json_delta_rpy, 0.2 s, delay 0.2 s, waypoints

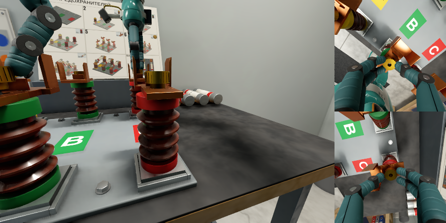R 570 -147 159, 1 -1 -100, 95 -30 1, 25, tips 0 -21 146, 12 21 147, -12 21 146. L 350 37 151, -1 0 -100, 50 -87 0, 18, tips 0 18 145, 12 -17 146, -12 -16 146. Base. Camera 179 -43 142, 85 -44 -29, -46 -89 0

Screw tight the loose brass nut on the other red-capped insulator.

{"right": {"position": {"x": 1.0, "y": -0.5, "z": -4.4}, "rotation": {"roll": 0.0, "pitch": 0.0, "yaw": 14.9}, "grip": 0.04, "thumb": {"thumb_x": 0.0, "thumb_y": 6.8, "thumb_z": -1.2}, "index": {"index_x": 0.0, "index_y": -5.0, "index_z": 0.0}, "middle": {"middle_x": 0.0, "middle_y": -5.0, "middle_z": 0.0}}, "left": {"position": {"x": -0.5, "y": -0.1, "z": 0.6}, "rotation": {"roll": 0.0, "pitch": 0.0, "yaw": -47.0}, "grip": 0.02, "thumb": {"thumb_x": 0.0, "thumb_y": -4.0, "thumb_z": -1.5}, "index": {"index_x": 0.0, "index_y": 3.5, "index_z": -1.0}, "middle": {"middle_x": 0.0, "middle_y": 3.5, "middle_z": -1.0}}, "base": {"forward": 0.0, "left": -0.5, "turn_left": 0.0}}
